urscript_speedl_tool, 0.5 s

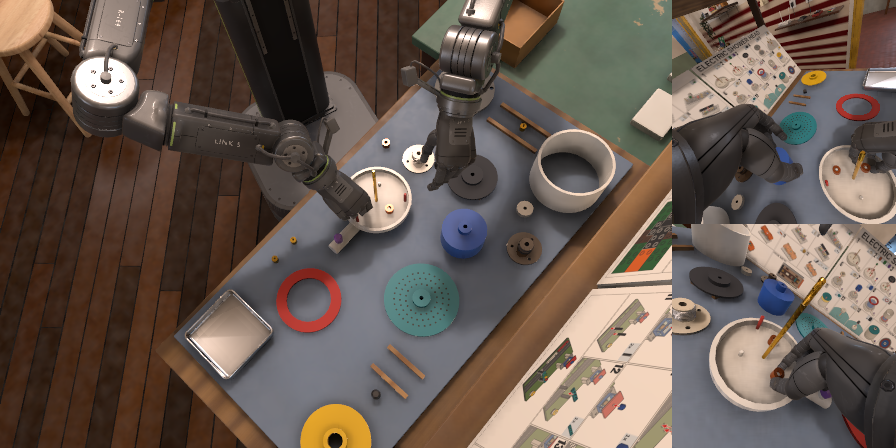R -62 1008 440, 12 98 13, 73 0 -69, 4, tips 13 27 104, 13 50 105, 5 38 53, -8 35 47, -18 35 43. L 60 865 431, -34 94 -5, -16 -1 99, 24, tips 13 -14 105, 12 -65 106, 5 -36 62, -8 -34 56, -18 -32 50. Base. Camera 1904, -10 92 37, 99 11 0

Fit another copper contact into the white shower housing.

speedl(in_tool([0.000, 0.000, 0.000, 0.00, 0.00, 0.00]), a=5) # right
rq_move(234) # right
set_thumb([-0.002, -0.026, 0.006]) # right
set_index([-0.004, 0.025, 0.006]) # right
set_middle([0.000, 0.000, 0.000]) # right
set_ring([0.001, 0.000, -0.001]) # right
set_little([0.000, 0.000, 0.000]) # right
speedl(in_tool([-0.009, 0.107, 0.095, 0.00, 0.02, 0.00]), a=5) # left
rq_move(179) # left
set_thumb([0.000, 0.000, 0.000]) # left
set_index([0.000, 0.000, 0.000]) # left
set_middle([0.000, 0.000, 0.000]) # left
set_ring([0.000, 0.000, 0.000]) # left
set_little([0.000, 0.000, 0.000]) # left
set_base([0.000, 0.000, 0.000])
